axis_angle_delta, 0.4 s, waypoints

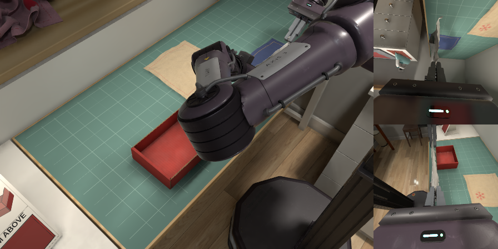R 320 -114 269, 0 79 -61, 100 0 0, 4. L 320 89 270, 0 -79 -61, 100 0 1, 2. Base. Camera -25 783 979, 39 -47 -79, -74 -67 3

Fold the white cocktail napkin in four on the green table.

right position: 0.0 -1.0 0.0; rotation: 0.98 -0.18 -0.02 1.0; gripper: 0.6
left position: 0.0 0.1 0.0; rotation: 0.20 0.36 0.91 0.1; gripper: 0.0
base: 0.0 0.0 0.0
